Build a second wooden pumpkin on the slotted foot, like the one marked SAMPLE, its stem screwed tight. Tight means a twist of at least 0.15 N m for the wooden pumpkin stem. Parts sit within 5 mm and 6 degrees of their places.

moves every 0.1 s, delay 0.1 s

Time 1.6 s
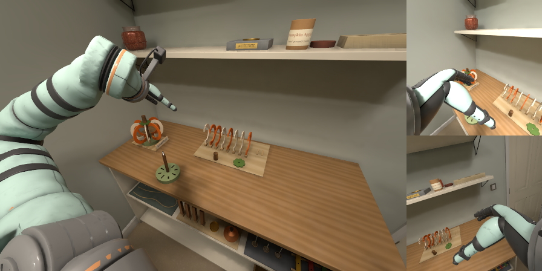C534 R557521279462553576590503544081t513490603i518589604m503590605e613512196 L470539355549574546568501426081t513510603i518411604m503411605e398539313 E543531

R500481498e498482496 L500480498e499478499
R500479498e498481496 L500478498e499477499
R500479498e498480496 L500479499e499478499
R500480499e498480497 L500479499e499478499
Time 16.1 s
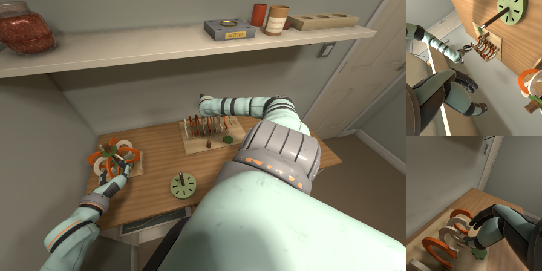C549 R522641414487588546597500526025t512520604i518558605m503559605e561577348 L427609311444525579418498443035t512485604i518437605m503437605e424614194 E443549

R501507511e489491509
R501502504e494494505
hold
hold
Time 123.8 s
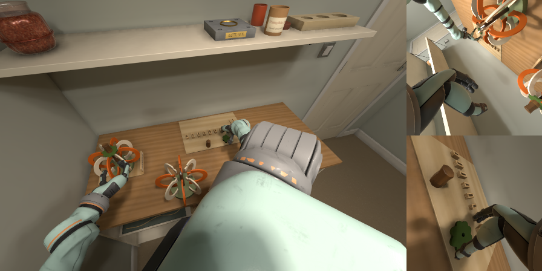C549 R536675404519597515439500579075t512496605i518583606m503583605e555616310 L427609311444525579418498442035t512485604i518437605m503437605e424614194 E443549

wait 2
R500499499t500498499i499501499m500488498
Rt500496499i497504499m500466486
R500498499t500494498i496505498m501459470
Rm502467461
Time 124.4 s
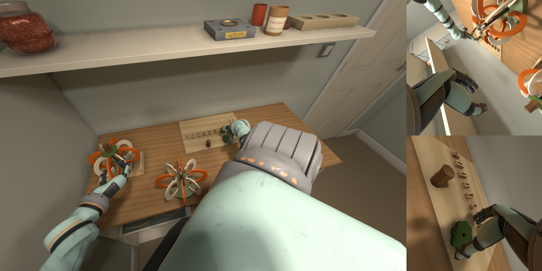C549 R536675403519597515439500579070t512495605i517585605m503569603e555617310 L427609311444525579418498443035t512485604i518437605m503437605e424614194 E443549

Rm502484470
Ri499502499m501495484
hold
hold
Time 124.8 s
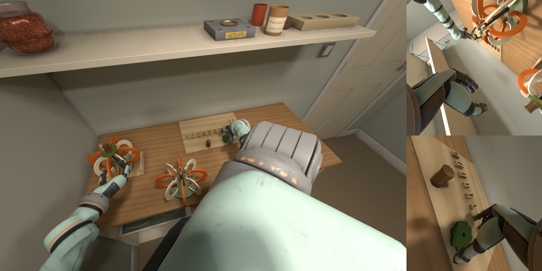C549 R536675403519597515439500579058t512490603i513585605m505537564e555617310 L427609311444525579418498443035t512485604i518437605m503437605e424614194 E443549

hold
R502503499t501508501i500498500
R503508500t501510501i500495500
R503510501500499501500t500509501i499496500
R503510501t500507500i500499499
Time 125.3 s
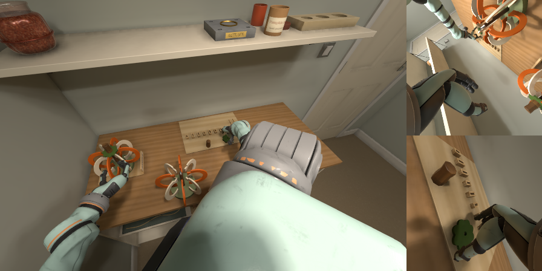C549 R537677404519597514439500579051t513496604i513581606m505536563e555616310 L427609311444525579418498443035t512485604i518437605m503437605e424614194 E443549

R502509500t500507500i500502498
R501505500t500507500i500503498
R501501499t500506500i500507498
Rt500506500
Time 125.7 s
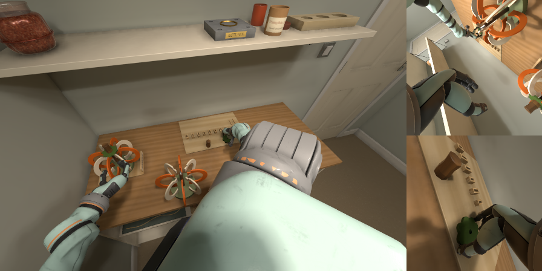C549 R538681404518597515439500579042t513503604i513579606m505536563e555616312 L427609311444525579418498443035t512485604i518437605m503437605e424614194 E443549

Rt500506501
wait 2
R500501500t500504500
Rt500503500
hold
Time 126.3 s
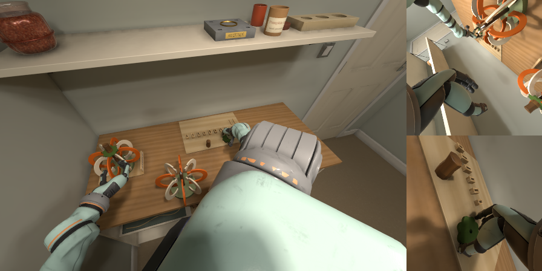C549 R538681405519597514439500579044t512504605i513585605m505536563e555616313 L427609311444525579418498443035t512485604i518437605m503437605e424614194 E443549

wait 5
Rt500501500
Rt501505500i500493501m500500499
Rt501510500i500488502m500500497
Rt501515500i500484502
Rt501515499i501487501m500500497
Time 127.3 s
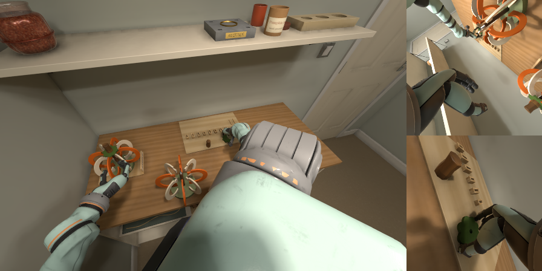C549 R538681405519597514439500579039t512506604i512579606m505536561e554616313 L427609311444525579418498443035t512485604i518437605m503437605e424614194 E443549

Rt502513500i501488501m500500497
R501498499t501513499
R500495499m500500497
R500490499
R500485499
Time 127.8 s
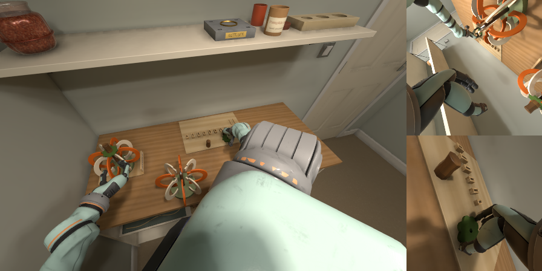C549 R538680404518597514439500579036t512508605i513578606m505537557e555616312 L427609311444525579418498443035t512485604i518437605m503437605e424614194 E443549

R500484498i500487500m500500498
R500485498
R500490499
Ri501488501m500501498
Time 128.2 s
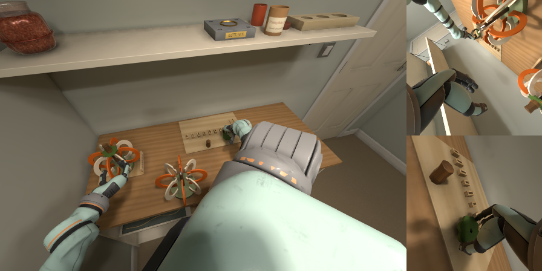C549 R538675404518597515439500579036t512508604i513577606m505537555e557616311 L427609311444525579418498443035t512485604i518437605m503437605e424614194 E443549

hold
hold
R496495494501496500500
R492491488501491500500
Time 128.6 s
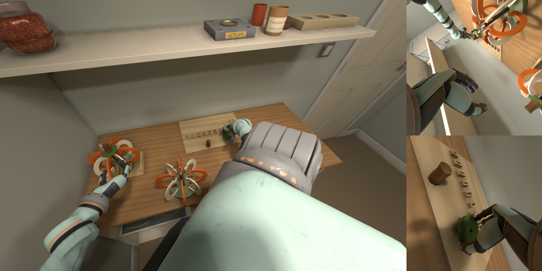C549 R538674404518597515439500579037t512508604i513578606m505538553e557615311 L427609311444525579418498443035t512485604i518437605m503437605e424614194 E443549

R487487482500486500500e510500490
R482484477500482500500
R477481473500478500500
R474479470499475500500
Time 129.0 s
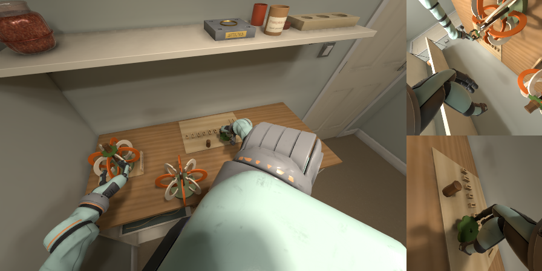C549 R532669398516597519424499565037t512508604i513578606m505538553e562615306 L427609311444525579418498443035t512485604i518437605m503437605e424614194 E443549

R473478468499474501500
R472478468499474501500e514492496
R472478468499474501500
R472478469499474501500
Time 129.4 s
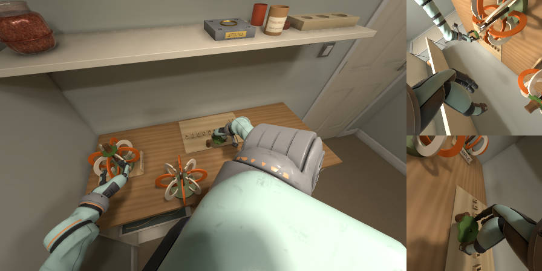C549 R521660384508597523405500532037t512508604i513578606m505538553e569612303 L427609311444525579418498443035t512485604i518437605m503437605e424614194 E443549

R473478468499474501500
R474478468499474501500
R474478469499474500500e506491512
R474478469499474500500
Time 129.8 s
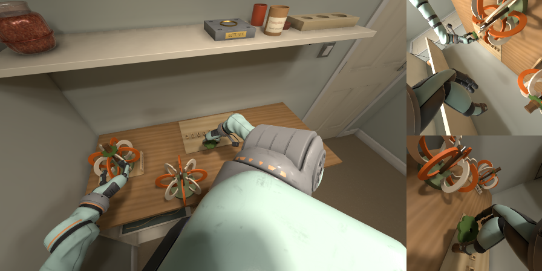C549 R509651370498597524400500494037t512508604i513578606m505538553e575607305 L427609311444525579418498442035t512485604i518437605m503437605e424614194 E443549

R475479469499474501500
R476479470499474501500
R476479471499474500500
R477480471499474500500e493492524
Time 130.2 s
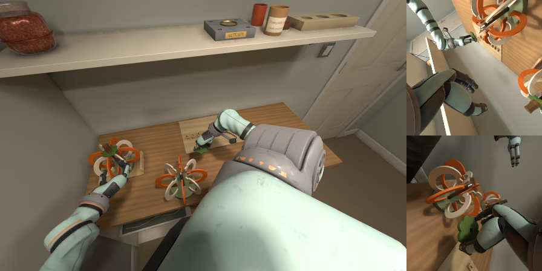C549 R499643359490597522408500460037t512508604i513578606m505538553e576603313 L427609311444525579418498442035t512485604i518437605m503437605e424614194 E443549

R478481471499474501500
R479482473499474501500
R481485474500474500500
R482488475500474500500
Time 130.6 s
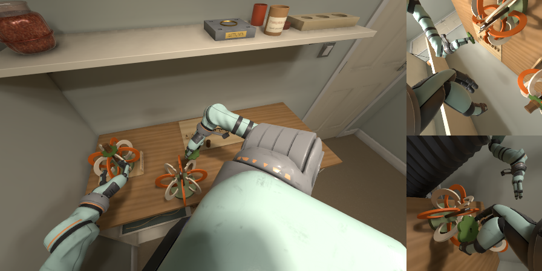C549 R488634345482597516434500425037t512508604i513578606m505538553e572599323 L427609311444525579418498442035t512485604i518437605m503437605e424614194 E443549

R483493477499474500500e478497522
R485498480499474500500e476500519
R488504483499475500500
R490509485499477500500
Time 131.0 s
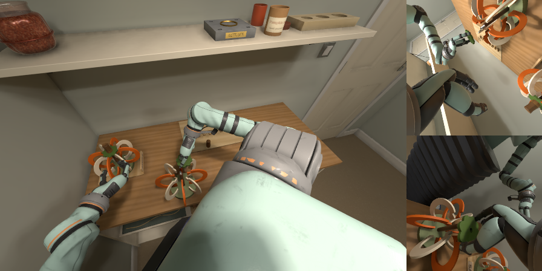C549 R481632334477597507468500405037t512508604i513578606m505538553e563597333 L427609311444525579418498442035t512485604i518437605m503437605e424614194 E443549

R493512488500481501500
R495514491500485501500
R497512494500490500500t502512499
R499509496500495500500
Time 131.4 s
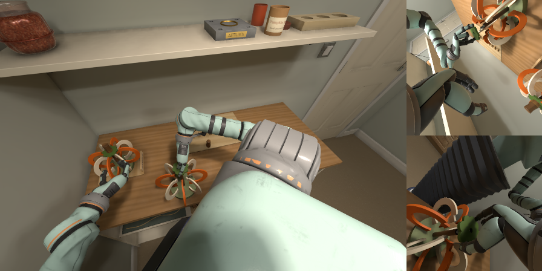C549 R477638329476597499498499400037t512508604i513578606m505538553e555599336 L427609311444525579418498442035t512485604i518437605m503437605e424614194 E443549

R500505497500498500500
hold
R501498499501500500500
R501498499
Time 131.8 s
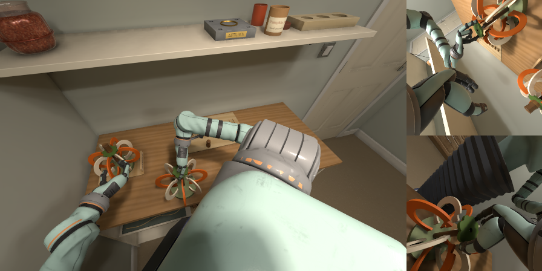C549 R477641328476597498503499400037t513508604i513578606m505538553e553600336 L427609311444525579418498442035t512485604i518437605m503437605e424614194 E443549

hold
R499500499
R498501499500499499500
R499501499
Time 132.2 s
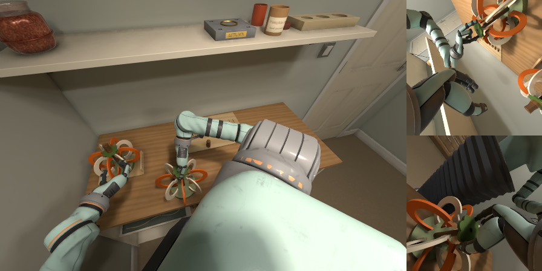C549 R477642329476597499503499400037t513508604i513578606m505538553e553600336 L427609311444525579418498443035t512485604i518437605m503437605e424614194 E443549

R499501499
R500502499
R501503499
hold
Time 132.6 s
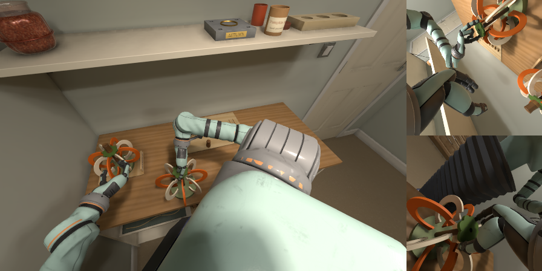C549 R476643329477597498504499400037t513508604i513578606m505538553e552601336 L427609311444525579418498443035t512485604i518437605m503437605e424614194 E443549

R500499498
Rt499512499
hold
R500499498
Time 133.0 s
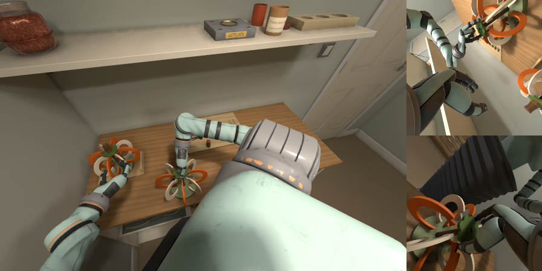C549 R476644329477597498504499400037t513508604i513578606m505538553e552601336 L427609311444525579418498443035t512485604i518437605m503437605e424614194 E443549

R500502498500500501500
R500505498e499507493
R500505499
R501504499
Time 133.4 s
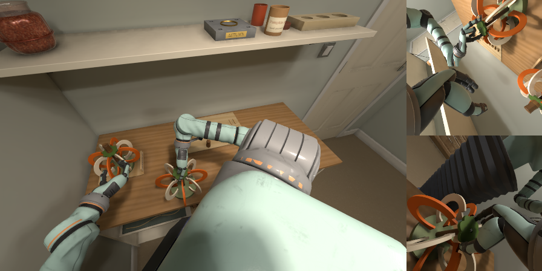C549 R476646329476597498504499400037t512508604i513578606m505538553e552603334 L427609311444525579418498443035t512485604i518437605m503437605e424614194 E443549

R501503498500500500500
R500501498
hold
Rt502512499
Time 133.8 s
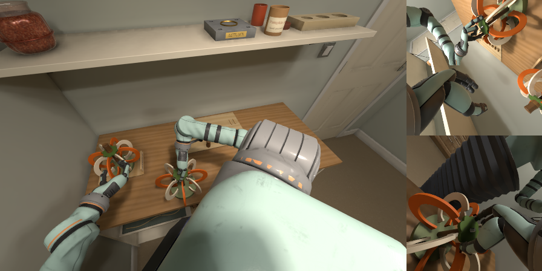C549 R476648329476597498504499400037t512509604i513578606m505538553e552604333 L427609311444525579418498443035t512485604i518437605m503437605e424614194 E443549

hold
hold
Rt501506500i500494501 L508502497499501499500
R500498499t499500500i500500501 L516507494498503498500
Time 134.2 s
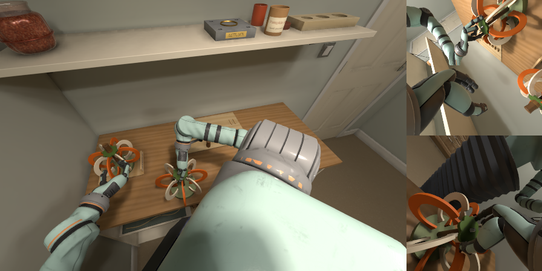C549 R476648329476597498504499400037t513508604i513578606m505538553e552604333 L428610311444525579418498443035t512485604i518437605m503437605e424614194 E443549

Rt499499500i500501500 L525512491495505497500
Rt499498500i500501500 L533517489492508495500
Rt499498500i500501500 L539521486489511493500
R500496499t500497500i500503499 L542525483486513492500e492495500
